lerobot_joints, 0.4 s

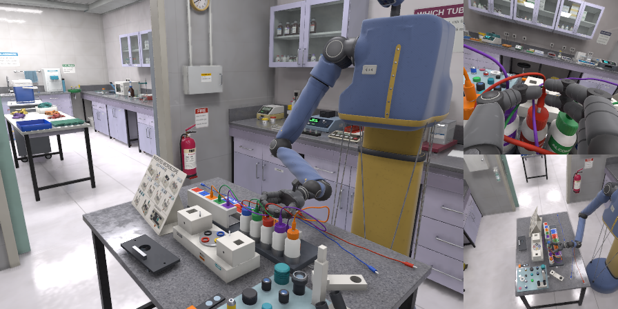R joints 17 27 -66 99 67 -25 99, 795 -134 177, 99 -13 -6, -12 -98 15, 3, tips 0 -9 159, 15 15 159, -15 17 160. Torso joints 919. Base. Camera 1669 499 690, -71 -65 -27, -68 74 -1
{"j1.pos": 16.7, "j2.pos": 26.6, "j3.pos": -65.7, "j4.pos": 98.8, "j5.pos": 67.2, "j6.pos": -24.9, "j7.pos": 98.6, "grip.pos": 2, "thumb_x.pos": 0.0, "thumb_y.pos": -9.2, "thumb_z.pos": 159.0, "index_x.pos": 15.2, "index_y.pos": 15.1, "index_z.pos": 159.3, "middle_x.pos": -15.2, "middle_y.pos": 17.2, "middle_z.pos": 160.5, "t1.pos": 919.0, "forward.pos": 0.0, "left.pos": 0.0, "turn_left.pos": 0.0}

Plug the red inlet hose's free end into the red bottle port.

{"j1.pos": 16.7, "j2.pos": 26.4, "j3.pos": -65.6, "j4.pos": 98.2, "j5.pos": 67.1, "j6.pos": -24.7, "j7.pos": 99.0, "grip.pos": 0, "thumb_x.pos": 0.0, "thumb_y.pos": -2.8, "thumb_z.pos": 154.5, "index_x.pos": 15.2, "index_y.pos": 11.7, "index_z.pos": 157.8, "middle_x.pos": -15.2, "middle_y.pos": 9.7, "middle_z.pos": 157.5, "t1.pos": 918.9, "forward.pos": 0.0, "left.pos": -0.1, "turn_left.pos": 0.0}
